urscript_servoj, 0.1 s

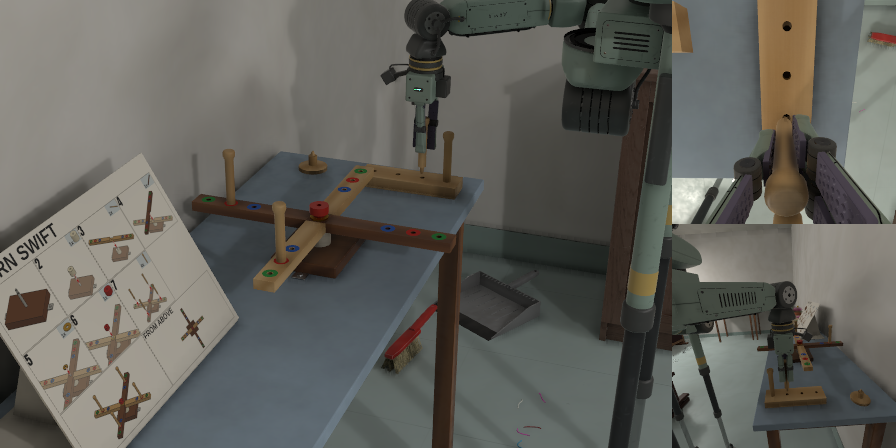R joints 86 99 -82 128 -78 90 41, 575 -130 101, 1 0 -100, 4 -100 0, 14. Torso joints 618. Base. Camera -57 1765 898, 36 -82 -44, -92 -39 -1
servoj([1.4960, 1.7349, -1.4391, 2.2379, -1.3643, 1.5661, 0.7086])
rq_move(226)
set_torso([0.618])
set_base([0.000, 0.000, 0.0000])

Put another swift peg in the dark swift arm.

servoj([1.4443, 1.7914, -1.3529, 2.2375, -1.2653, 1.5989, 0.7773])
rq_move(255)
set_base([0.000, 0.000, -0.0001])
